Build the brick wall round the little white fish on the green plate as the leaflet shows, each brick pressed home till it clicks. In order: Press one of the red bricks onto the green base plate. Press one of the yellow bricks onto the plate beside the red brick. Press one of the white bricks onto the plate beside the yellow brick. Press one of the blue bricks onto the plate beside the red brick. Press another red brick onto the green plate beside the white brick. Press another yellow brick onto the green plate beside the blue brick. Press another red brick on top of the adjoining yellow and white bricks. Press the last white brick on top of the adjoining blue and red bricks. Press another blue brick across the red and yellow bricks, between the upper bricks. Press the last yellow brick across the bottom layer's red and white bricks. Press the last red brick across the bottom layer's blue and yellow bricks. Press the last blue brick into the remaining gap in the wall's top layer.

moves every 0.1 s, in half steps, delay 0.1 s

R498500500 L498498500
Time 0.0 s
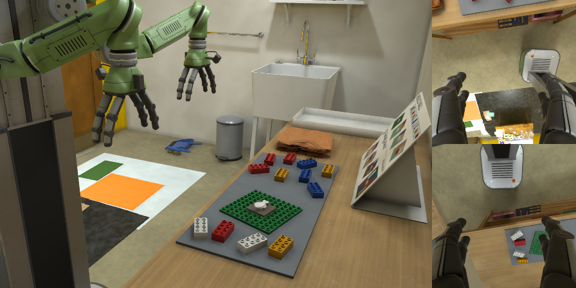C520 R446569462500600500556500583126t518426647i518574647m482574647r482426647e373530453 L481573578500600500444500417126t518574647i518426647m482426647r482574647e422531533

B503504500
B512514500
B523526500
B531536501
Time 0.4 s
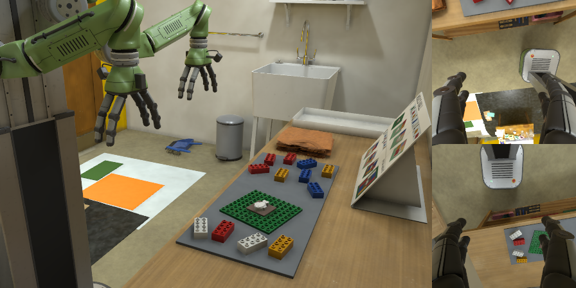C520 R448569463501600500556499583126t518426647i518574647m482574647r482426647e376530454 L483571579501600500444501417126t518574647i518426647m482426647r482574647e425531534

B534540501
B532537501
B525528500
B513515500
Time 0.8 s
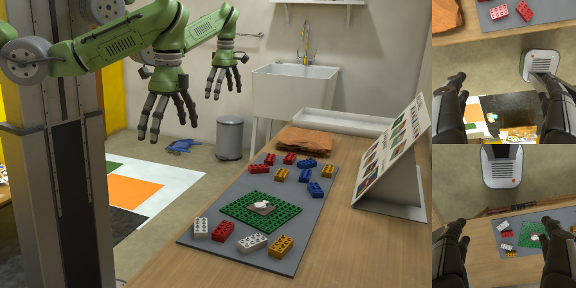C520 R472570470499600500556501583126t518426647i518574647m482574647r482426647e396530459 L507574586499600500444499417126t518574647i518426647m482426647r482574647e444531540

R476494492
L474488492
hold
hold
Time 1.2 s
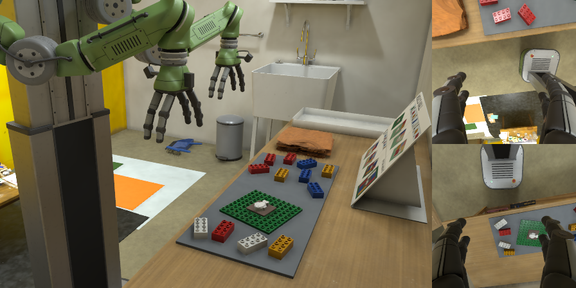C520 R472569469500600500556500583126t518426647i518574647m482574647r482426647e399530460 L506572585500600500444500417126t518574647i518426647m482426647r482574647e448531540

hold
hold
hold
hold
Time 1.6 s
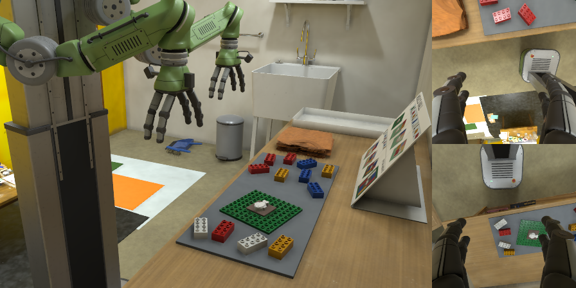C520 R474569470500600500556500583126t518426647i518574647m482574647r482426647e400530460 L508573586500600500444500417126t518574647i518426647m482426647r482574647e449531541

hold
hold
R496500500 L496500500
R502510500e502510500 L502510500e502510502
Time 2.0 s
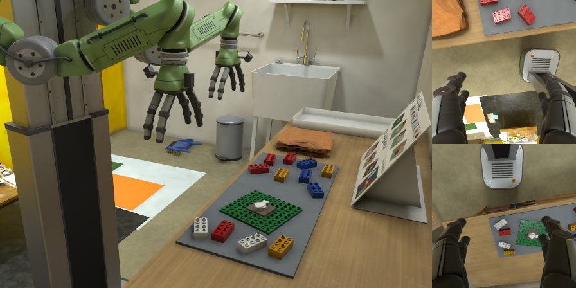C520 R473569470500600500556500583126t518426647i518574647m482574647r482426647e400530460 L507572586500600500444500417126t518574647i518426647m482426647r482574647e449531541

R502524500e500524500 L502524500e500524500
R502538500e500538500 L502538500e500538500
R500548500e500548500 L500550500e500546500
R498554500e500552500 L498554500e500552500
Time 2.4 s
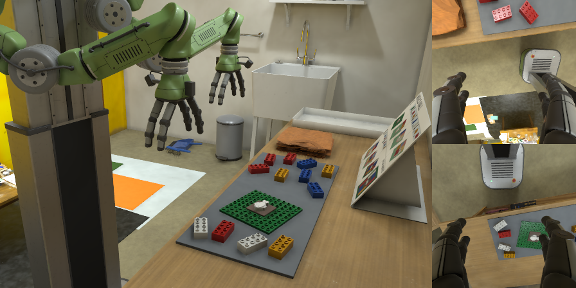C520 R473575470500600500556500583126t518426647i518574647m482574647r482426647e400535460 L508579586500600500444500417126t518574647i518426647m482426647r482574647e449536541

R496552500e498552500 L496552500e500552500
R496550500e498550500 L496546500e500550500
R498548500e500548500 L498546498e500548500
R498546498e500546500 L498546498e500546500
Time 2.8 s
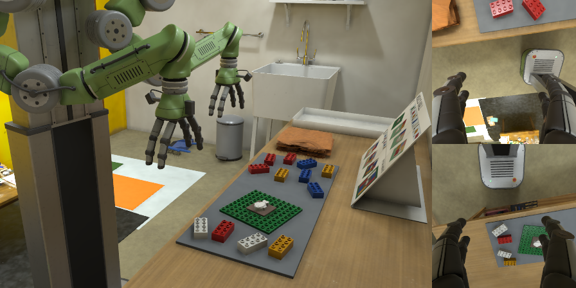C520 R473586470500600500556500583126t518426647i518574647m482574647r482426647e400545460 L507590586500600500444500417126t518574647i518426647m482426647r482574647e449546541

R498544498e500546500 L498544500e500546500
R498546500e500546500 L498544500e500546500
R498544500e500544500 L498544500e500544500
R498536500e502538500 L498538500e500540500
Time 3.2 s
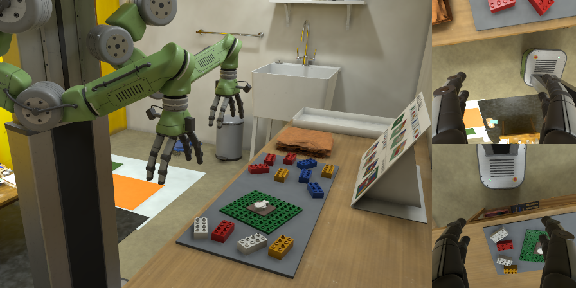C520 R473596470500600500556500583126t518426647i518574647m482574647r482426647e400555460 L507599586500600500444500417126t518574647i518426647m482426647r482574647e449556541

R498522500e502530502 L498524500e502530502
Re502514500
hold
hold
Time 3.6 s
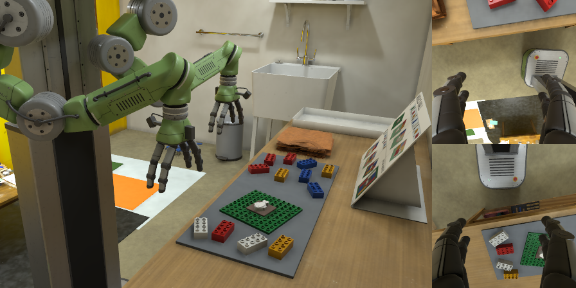C520 R473600470500600500556500583126t518426647i518574647m482574647r482426647e400561460 L507603586500600500444500417126t518574647i518426647m482426647r482574647e449562541

hold
R502502490500504500500 L508500496500506500500t500499500i500501500m500501500r500499500
R506502480500506500500 L518502492500514500500t500493500i500507500m500507500r500493500
R508500468500510500500e510506498 L524504490500518500500t500488500i500512500m500512500r500488500e514510510
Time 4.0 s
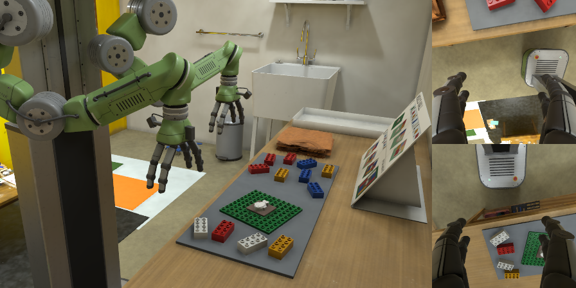C520 R473600469500600500557500582126t518426647i518574647m482574647r482426647e401561460 L508604586500600500442500419126t518573647i518427647m482427647r482573647e449562541

R510500458500516500500e510506498 L528506490500520500500t500489500i500511500m500511500r500489500
R511500446500520500500e512504496 L534508488500526500500t500492500i500511500m500511500r500489500
R513498436500522500500e514500494 L542506486500530498500t500494500i500511500m500511500r500489500
R509500432500524500500 L546510483500534498500t500495500i500511500m500511500r500489500
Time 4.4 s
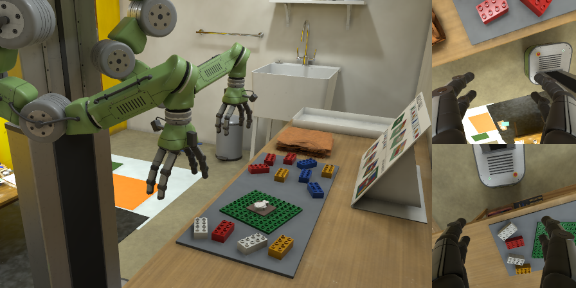C520 R476600459500600501566500575126t518426647i518574647m482574647r482426647e403562460 L515605583499600500429500429101t518559647i518442647m482442647r482558647e452564543

R507500430498524500500 L550510481500536500500t500495500i500511500m500511500r500489500
R503500428498524500500 L552508481500536500500t500493500i500511500m500511500r500489500
R501500428498524500500 L552508481500536498500t500492500i500511500m500511500r500489500
R497500428498524498500 L552510481500538498500t500491500i500511500m500511500r500489500e532494510
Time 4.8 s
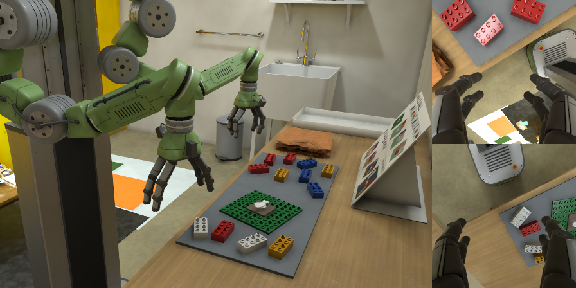C520 R478600445499600501578500562126t518426647i518574647m482574647r482426647e406562458 L526607580499600500414499449080t518551647i518456647m482456647r482544647e459564546

R495498426498524498500 L552510481500540498500t500491500i500512500m500512500r500488500
R489498426500524500500 L552510481500538498500t500491500i500505500m500505500r500495500
R487500426500524500500 L552510481500538498500t500491500i500505500m500505500r500495500
R483500426498524500500 L552508481500538498500t500493500i500501500m500501500r500499500
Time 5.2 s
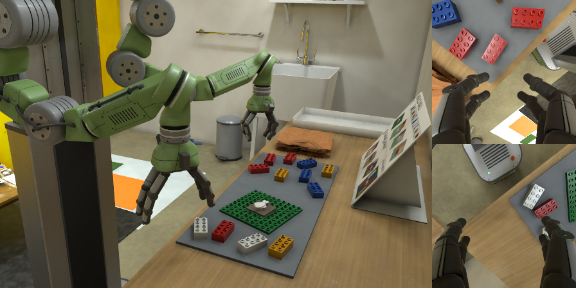C520 R476600430500600501588500548126t518426647i518574647m482574647r482426647e408562455 L537610576499600500403499475057t518540647i518466647m482466647r482534647e466563548

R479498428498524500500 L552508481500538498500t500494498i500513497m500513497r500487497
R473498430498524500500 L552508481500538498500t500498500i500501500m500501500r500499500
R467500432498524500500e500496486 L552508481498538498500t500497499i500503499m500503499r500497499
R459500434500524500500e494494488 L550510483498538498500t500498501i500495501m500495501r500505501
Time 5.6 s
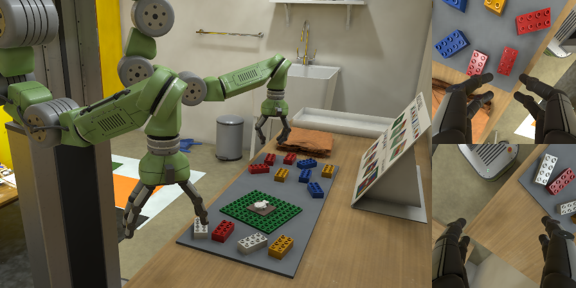C520 R472600415500600500595500532126t518426647i518574647m482574647r482426647e409562451 L549612572499600500400499503045t518533646i518472646m482472646r482528646e475563549

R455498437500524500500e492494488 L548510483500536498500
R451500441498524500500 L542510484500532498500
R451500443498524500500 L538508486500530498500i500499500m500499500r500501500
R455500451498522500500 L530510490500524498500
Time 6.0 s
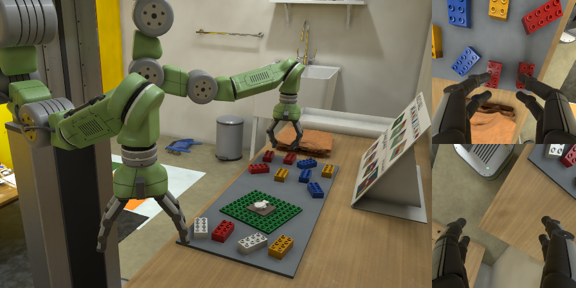C520 R463600402500600500599500515126t518426647i518574647m482574647r482426647e407561449 L559614568499600500404500527046t518531647i518469647m482469647r482531647e484561550

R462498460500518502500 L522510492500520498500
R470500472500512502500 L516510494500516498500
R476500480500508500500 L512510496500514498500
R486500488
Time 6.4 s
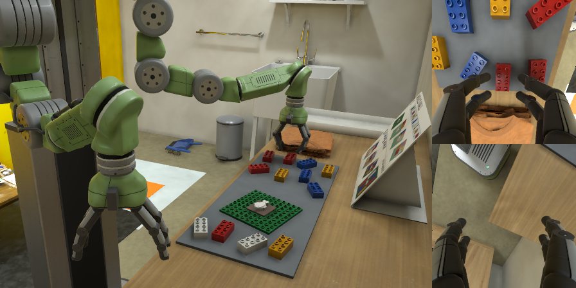C520 R456600394500600501600500503126t518426647i518574647m482574647r482426647e406561447 L564617567500600500409500541046t518531647i518469647m482469647r482531647e488561550

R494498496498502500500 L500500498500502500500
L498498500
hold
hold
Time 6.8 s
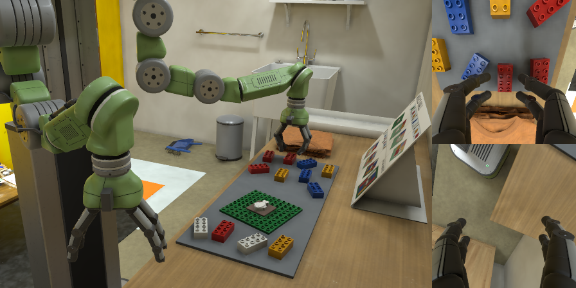C520 R456600393500600500600500502126t518426647i518574647m482574647r482426647e406562447 L564618567500600500409500543046t518531647i518469647m482469647r482531647e489561550

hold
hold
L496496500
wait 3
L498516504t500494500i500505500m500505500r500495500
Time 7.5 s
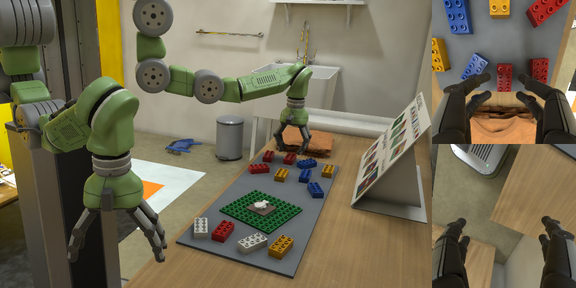C520 R456600393500600500600500502126t518426647i518574647m482574647r482426647e406562447 L564617567500600500409500542046t518531647i518469647m482469647r482531647e489561550

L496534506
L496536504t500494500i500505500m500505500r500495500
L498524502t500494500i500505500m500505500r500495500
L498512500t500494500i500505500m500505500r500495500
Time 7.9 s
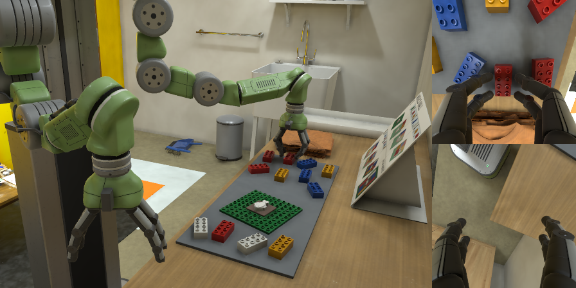C520 R456600393500600500600500502126t518426647i518574647m482574647r482426647e406562447 L564623567500600500409500542036t518525647i518474646m482474646r482526646e489563550

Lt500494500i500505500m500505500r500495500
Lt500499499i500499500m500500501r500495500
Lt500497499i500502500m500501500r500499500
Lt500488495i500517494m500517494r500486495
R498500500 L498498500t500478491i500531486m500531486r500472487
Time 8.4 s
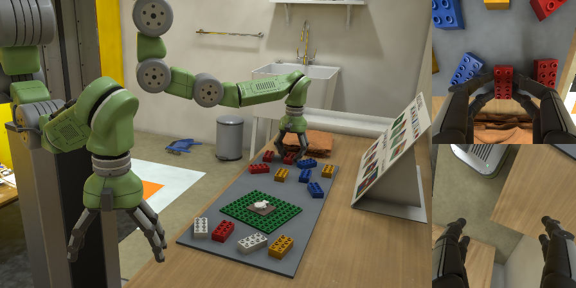C520 R456600393500600500600500502126t518426647i518574647m482574647r482426647e406562447 L564624567500600500409500542029t518521647i518476647m482476647r482521647e489564550

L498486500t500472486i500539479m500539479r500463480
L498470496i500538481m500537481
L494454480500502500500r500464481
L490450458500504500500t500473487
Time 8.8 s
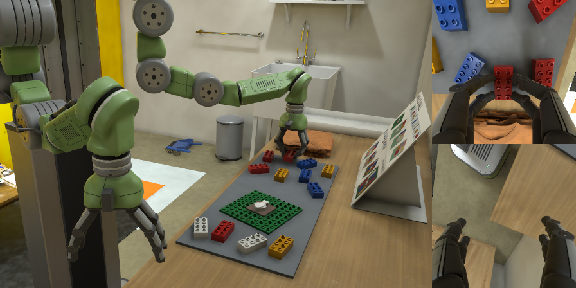C520 R456600393500600500600500502126t518426647i518574647m482574647r482426647e406562447 L564621567500600500410500543025t518519646i518478646m482479646r482520646e489563550

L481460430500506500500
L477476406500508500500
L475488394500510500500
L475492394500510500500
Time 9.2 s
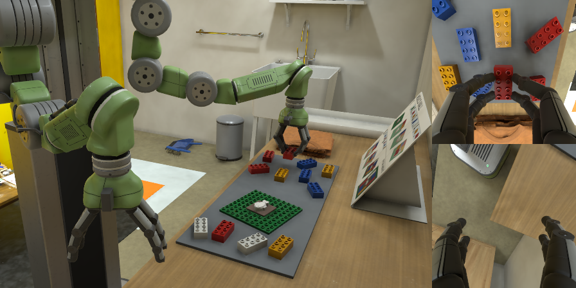C520 R455600393500600500600500502126t518426647i518574647m482574647r482426647e406562447 L560614551500600500412500547025t518519646i518478646m482479646r482520646e485562545

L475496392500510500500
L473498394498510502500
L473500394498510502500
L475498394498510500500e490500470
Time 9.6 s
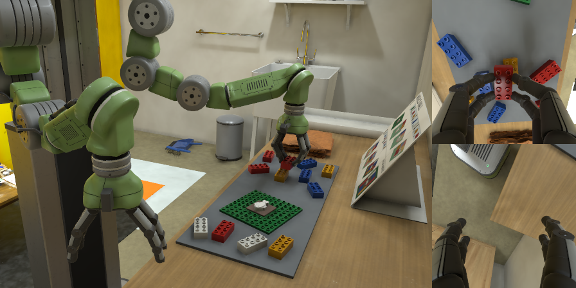C520 R456600393500600500600500502126t518426647i518574647m482574647r482426647e406562447 L555613529500600501415500553025t518519646i518478646m482479646r482520646e480563539

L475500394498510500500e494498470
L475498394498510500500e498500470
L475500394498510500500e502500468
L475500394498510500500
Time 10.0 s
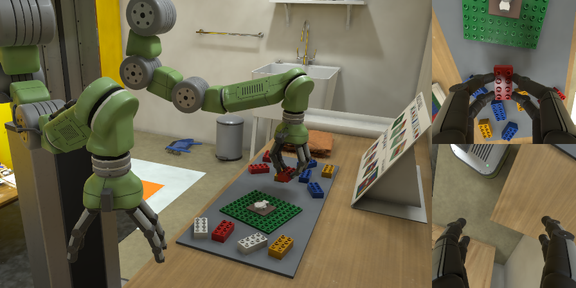C520 R455600393500600500600500502126t518426647i518574647m482574647r482426647e406562447 L550613507500600501419500559025t518519646i518478646m482479646r482520646e478564532

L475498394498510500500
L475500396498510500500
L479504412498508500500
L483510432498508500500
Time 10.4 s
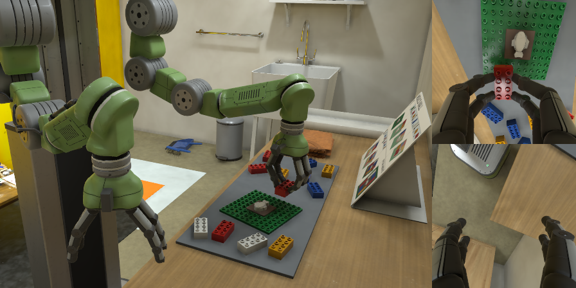C520 R455600393500600500600500502126t518426647i518574647m482574647r482426647e406562447 L545614483500600501424500565025t518519646i518478646m482479646r482520646e480564523

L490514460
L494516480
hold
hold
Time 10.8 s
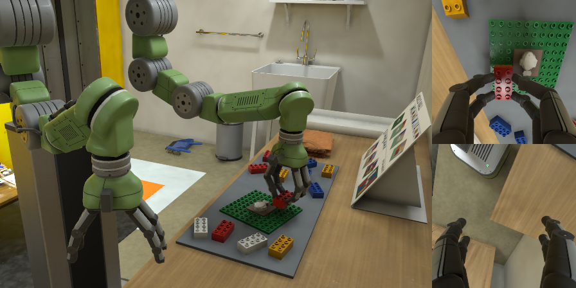C520 R455600393500600500600500502126t518426647i518574647m482574647r482426647e406562447 L544617477500600500426500567025t518519646i518478646m482479646r482520646e480564520

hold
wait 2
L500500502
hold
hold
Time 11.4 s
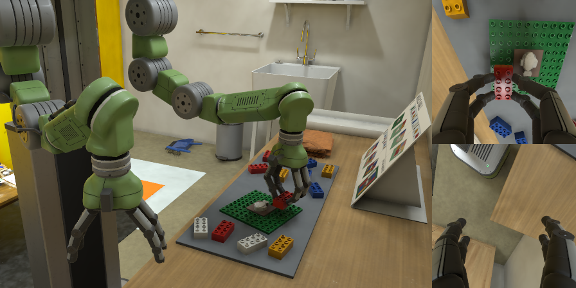C520 R455600393500600500600500502126t518426647i518574647m482574647r482426647e406562447 L544617477500600500426500567025t518519646i518478646m482479646r482520646e480565521

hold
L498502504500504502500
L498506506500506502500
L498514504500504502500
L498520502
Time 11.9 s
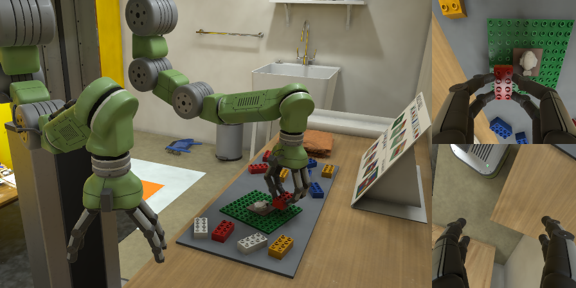C520 R455600393500600500600500502126t518426647i518574647m482574647r482426647e406562447 L544618478499600500427499568025t518519646i518478646m482479646r482520646e481565521

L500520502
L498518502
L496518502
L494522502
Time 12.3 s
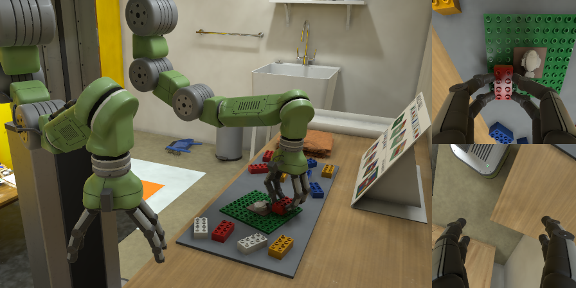C520 R455600393500600500600500502126t518426647i518574647m482574647r482426647e406562447 L544622478498600500427499569025t518519646i518478646m482479646r482520646e481566521

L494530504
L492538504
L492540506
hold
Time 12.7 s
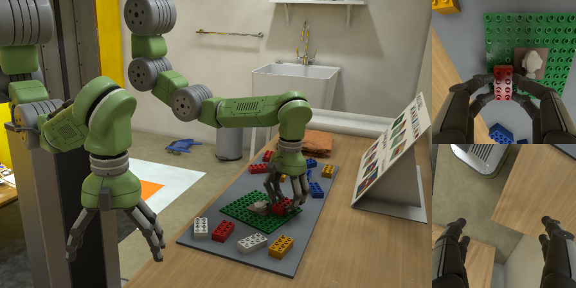C520 R455600393500600500600500502126t518426647i518574647m482574647r482426647e406562447 L544623478500600499427501569025t518519646i518478646m482479646r482519645e481567521

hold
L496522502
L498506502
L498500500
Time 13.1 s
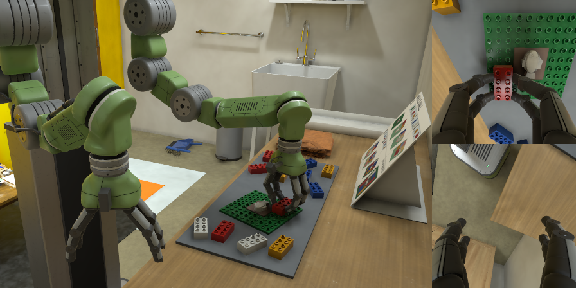C520 R455600393500600500600500502126t518426647i518574647m482574647r482426647e406562447 L544622478500600499427501569025t518518646i518478646m482478646r482519645e481567521

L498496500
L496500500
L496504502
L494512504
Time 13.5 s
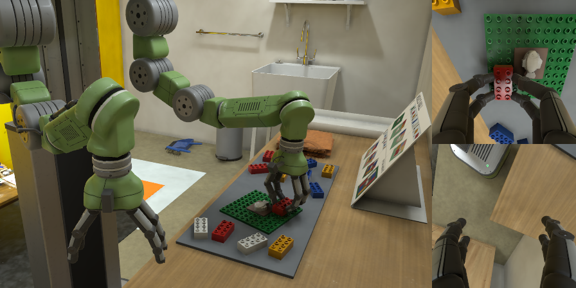C520 R456600393500600500600500502126t518426647i518574647m482574647r482426647e406562447 L544622478499600500427499569025t518519646i518478646m482478646r482519645e481567521

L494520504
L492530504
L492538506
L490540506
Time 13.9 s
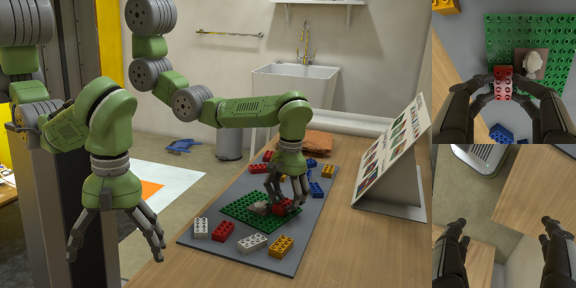C520 R455600393500600500600500502126t518426647i518574647m482574647r482426647e406561447 L544622478500600499427501569025t518518646i518478646m482478646r482519645e481567521

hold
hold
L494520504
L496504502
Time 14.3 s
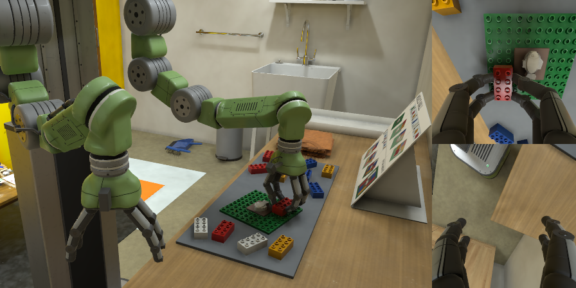C520 R455600393500600500600500502126t518426647i518574647m482574647r482426647e406562447 L544623478501600498427501569025t518518645i518478646m482478646r482519645e480568521

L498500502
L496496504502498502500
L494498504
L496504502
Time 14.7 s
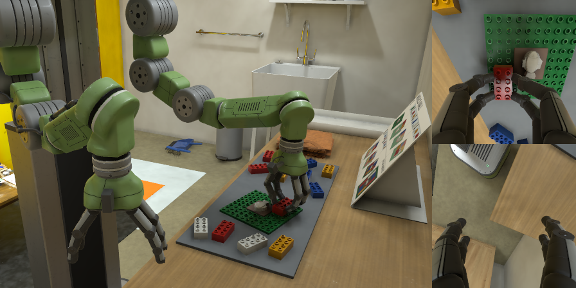C520 R456600393500600500600500502126t518426647i518574647m482574647r482426647e406562447 L544622478498600500427499568025t518518646i518478646m482478646r482519645e481567521

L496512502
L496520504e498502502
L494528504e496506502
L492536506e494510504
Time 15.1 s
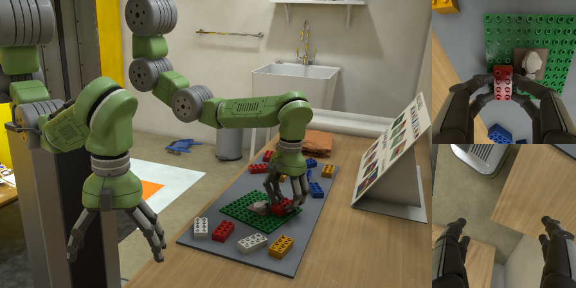C520 R455600393500600500600500502126t518426647i518574647m482574647r482426647e406561447 L544623478499600500427500568025t518518646i518478646m482478646r482519645e480567521

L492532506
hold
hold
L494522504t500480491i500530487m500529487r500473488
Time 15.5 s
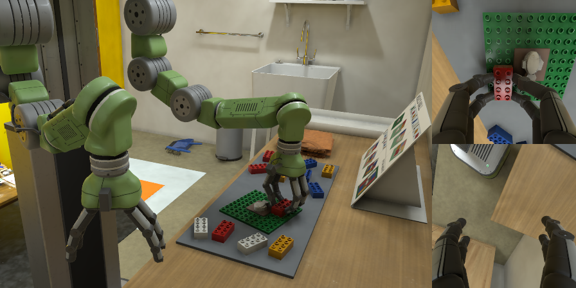C520 R455600393500600500600500502126t518426647i518574647m482574647r482426647e406561447 L543624478500600499427501568025t518518646i518478646m482478646r482519645e480567521

L496514504t500493498i500511497m500511497r500490497
L498506502t500501500i500500501m500500501r500500501
L498498502t500501500i500499500m500499500r500501500
L498488502t500501500i500499500m500499500r500501500
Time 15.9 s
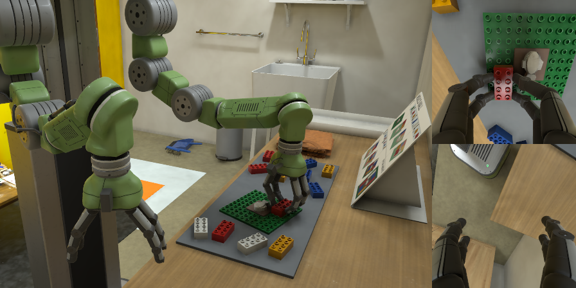C520 R455600393500600500600500502126t518426647i518574647m482574647r482426647e406562447 L544623478499600500427499568028t518521646i518476646m482477646r482521646e480567521

L498476500t500501500i500498500m500498500r500501500
L496462486t500506500i500495500m500495500r500505500
L490460466500496500500t500509500i500493500m500493500r500508500
L485470438500494498500i500496500m500495500
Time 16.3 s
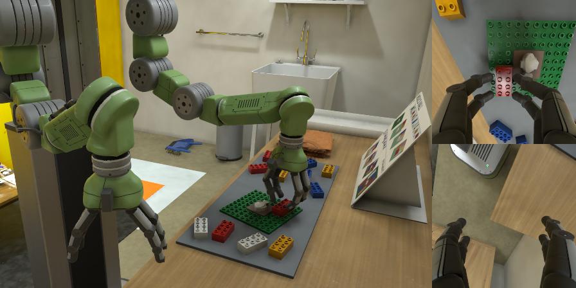C520 R455600393500600500600500502126t518426647i518574647m482574647r482426647e406561447 L543618476499600500427499568037t518525646i518472646m482473646r482524646e481565520

L481486416500492498500i500498500
L479494406500492500500
L479498404500492500500
L479498404498492498500r500501500
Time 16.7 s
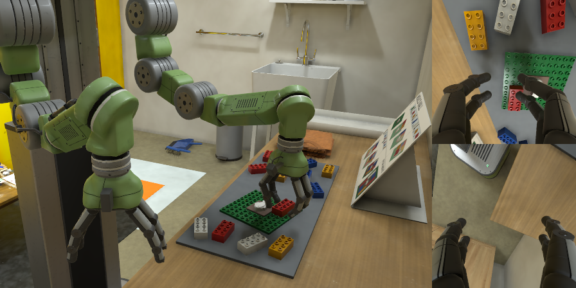C520 R455600393500600500600500502126t518426647i518574647m482574647r482426647e406561447 L540615459499600501423499564045t518530646i518469646m482469646r482530646e483563512

L477498406498492498500
L479498416498494498500
L483502428498494500500
L489508448
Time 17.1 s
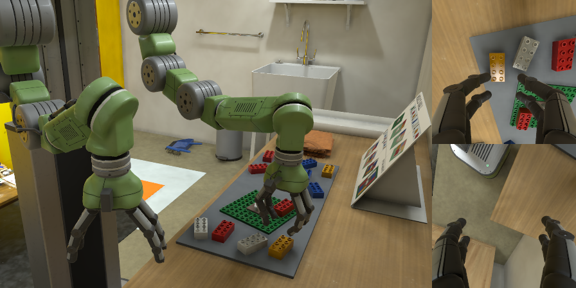C520 R455600393500600500600500502126t518426647i518574647m482574647r482426647e406561447 L535615440500600501420499560045t518530646i518469646m482469646r482531646e486559500

L494510468498496500500
L496508488
hold
hold
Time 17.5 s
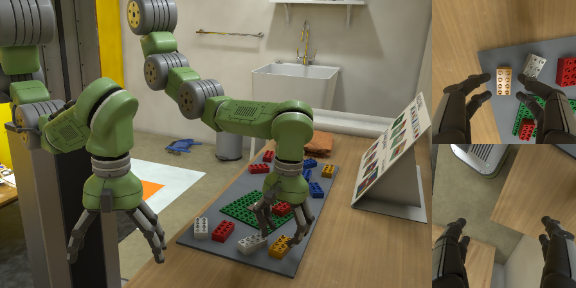C520 R455600393500600500600500502126t518426647i518574647m482574647r482426647e406561447 L534617434499600501418499558045t518530646i518469646m482469646r482531646e487557494

hold
L500518504498500498500t500498500i500502500m500502500r500498500
L500536506t500496500i500505500m500505500r500496500
L498540506
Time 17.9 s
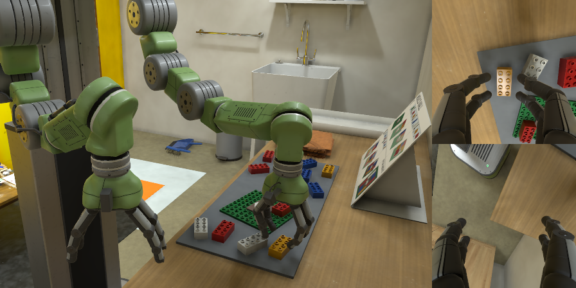C520 R455600393500600500600500502126t518426647i518574647m482574647r482426647e406561447 L534620434500600500418500558043t518529646i518470646m482470646r482530646e486558495

L498526502t500496500i500505500m500505500r500496500
L498514502t500496500i500505500m500504500r500496500
Lt500496500i500505500m500504500
Lt500496500i500505500m500504500r500497500
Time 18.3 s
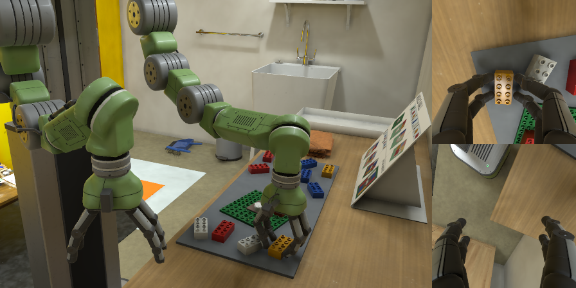C520 R455600393500600500600500502126t518426647i518574647m482574647r482426647e406561447 L534625434500600500418500558032t518524646i518476646m482476646r482525646e486561495

Lt500499500i500505500m500504500r500497500
Lt500501500i500499500m500501500r500497501
L500498502t500495499i500507498m500507498r500494499
L500486502t500484495i500522492m500521492r500480493
